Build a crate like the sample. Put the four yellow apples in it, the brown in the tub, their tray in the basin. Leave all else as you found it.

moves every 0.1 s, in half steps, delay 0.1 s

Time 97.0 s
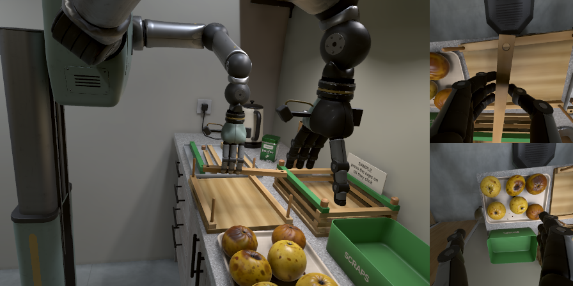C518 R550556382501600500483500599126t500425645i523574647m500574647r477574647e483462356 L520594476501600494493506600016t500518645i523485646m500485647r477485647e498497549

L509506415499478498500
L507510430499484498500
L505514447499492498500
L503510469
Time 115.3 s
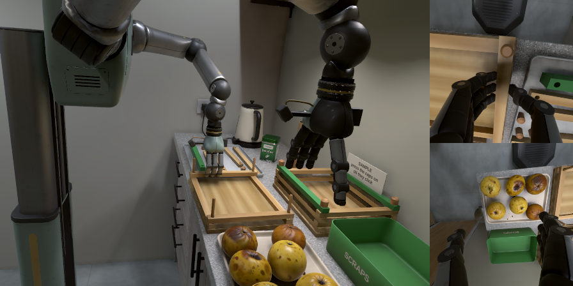C518 R550556382501600500483500598126t500425645i523574647m500574647r477574647e483462356 L507619525503600494477507597016t500519644i523485646m500485646r477485646e479511588

hold
Lt500481492i500509497m500511496r500511496
Lt500494498i500503499m500504499r500504499
L498498501t500501500i500499500m500499500r500499500
hold
Li500499500m500499500r500499500
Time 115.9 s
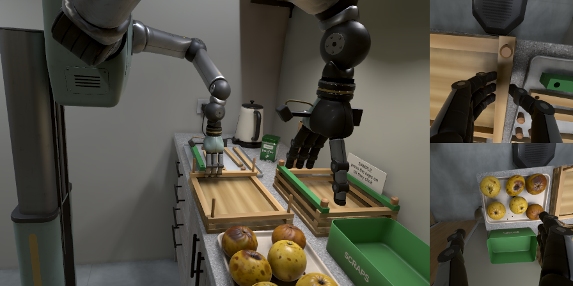C518 R550556382501600500483500599126t500425645i523574647m500574647r477574647e483462356 L507619525503600494477507597018t500520644i523485646m500485647r477485647e479511588

Lt500500499i500499500m500499500r500499500
L497492502t500502500i500497500m500497500r500497500
L497472502t500507500i500492500m500491500r500491500
L498448501t500508501m500492500r500492500
L501422506t500505501
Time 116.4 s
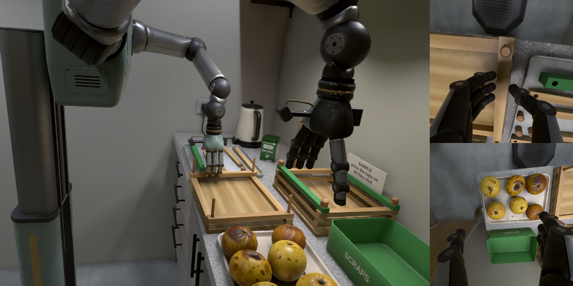C518 R550556382501600500483500598126t500425645i523574647m500574647r477574647e483462356 L507617525503600494477507597024t500523644i523481646m500481647r477481647e479509589

Re505500504 L506408510500496500500e491444512
L512422518501482502500t500499500e491452512
L521448525501470502500e489470513
L530466534500464500500t500499500
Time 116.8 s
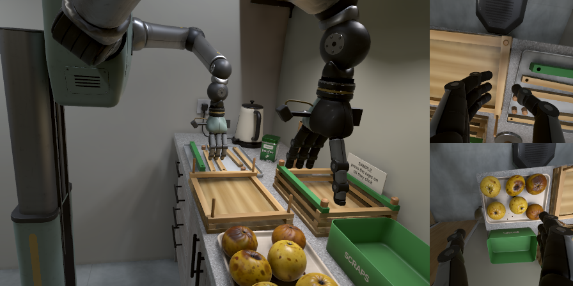C518 R550556382501600500483500598126t500425645i523574647m500574647r477574647e483462356 L509600527504600494472507596035t500528645i523475646m500475647r477475647e476499592

L537478537500462500500
L538490539498462501500
L536498540500464500500
L536500540500464500500
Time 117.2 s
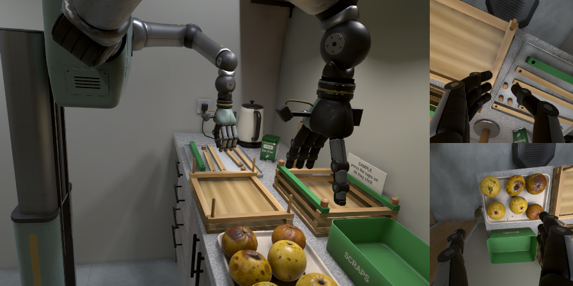C518 R550556382501600500483500598126t500425645i523574647m500574647r477574647e482463356 L516595533505600495449507586035t500527645i523475646m500475647r477475647e474497595

L536502540500462500500
L536502540500464500500
L538502539500464500500e506498494
L538502539500464500500
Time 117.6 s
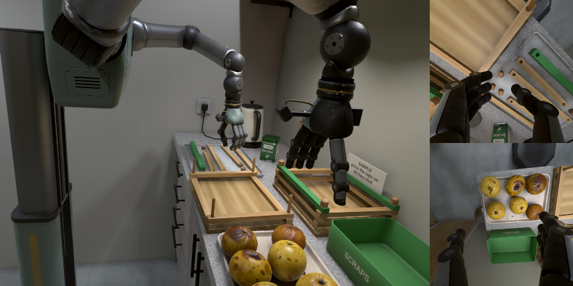C518 R550556382501600500483500598126t500425645i523574647m500574647r477574647e482463356 L524595542505600496427507568035t500527645i523475646m500475647r477475647e473498596

L538506539502464499500
L536512540502462499500
L536514540499462498500
L534518536499464498500
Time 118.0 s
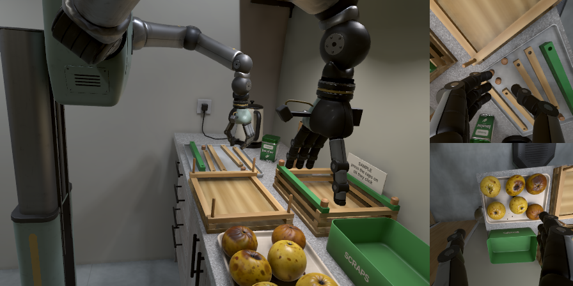C518 R550556382501600500483500599126t500425645i523574647m500574647r477574647e483462356 L534597552506600498410506542035t500527645i523475646m500475647r477475647e474499594

L533524534500464500500
L529530532500464500500
L528534530500462500500
L525538528502462499500
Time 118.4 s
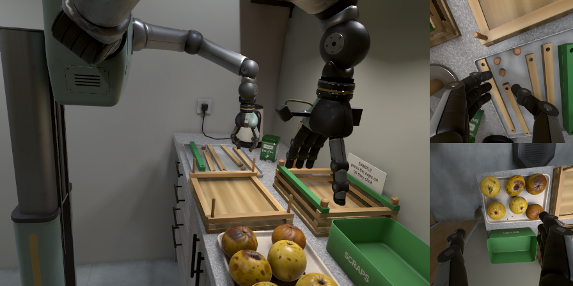C518 R550556382501600500483500598126t500425645i523574647m500574647r477574647e483462356 L542602559507600499401507516035t500527645i523475646m500475647r477475647e476503592

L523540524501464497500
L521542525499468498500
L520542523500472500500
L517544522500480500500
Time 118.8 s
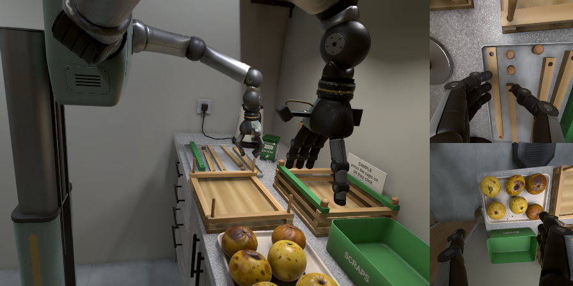C518 R550556382501600500483500598126t500425645i523574647m500574647r477574647e483462356 L547611565507600501401507489035t500527645i523475646m500475647r477475647e479510589

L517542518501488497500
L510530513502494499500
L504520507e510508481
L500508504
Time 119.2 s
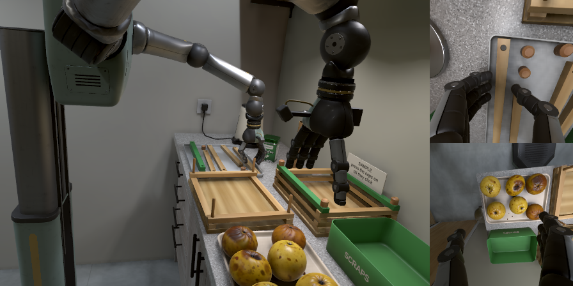C518 R550556382501600500483500598126t500425645i523574647m500574647r477574647e483462356 L551620569506600502403507478035t500527645i523475646m500475647r477475647e482516584

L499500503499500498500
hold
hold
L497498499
